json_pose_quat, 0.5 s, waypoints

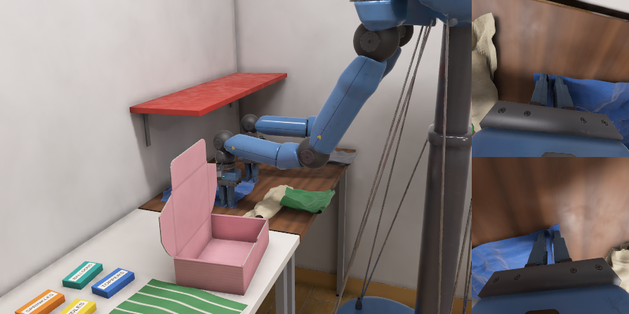R 573 -93 14, 1 0 -100, -100 0 -1, 17. L 563 153 14, 0 0 -100, 100 0 0, 17. Base. Camera -96 1428 642, 41 -86 -31, -91 -42 -5
{"right": {"position": [0.573, -0.093, 0.014], "rotation": [0.002, -0.706, 0.708, -0.002], "gripper": 0.017}, "left": {"position": [0.563, 0.153, 0.014], "rotation": [0.000, 0.708, 0.706, 0.003], "gripper": 0.017}, "base": [0.000, 0.000, 0.000]}

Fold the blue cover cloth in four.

{"right": {"position": [0.574, -0.093, 0.008], "rotation": [0.003, -0.706, 0.708, -0.002], "gripper": 0.007}, "left": {"position": [0.563, 0.153, 0.008], "rotation": [0.001, 0.708, 0.706, 0.003], "gripper": 0.007}}
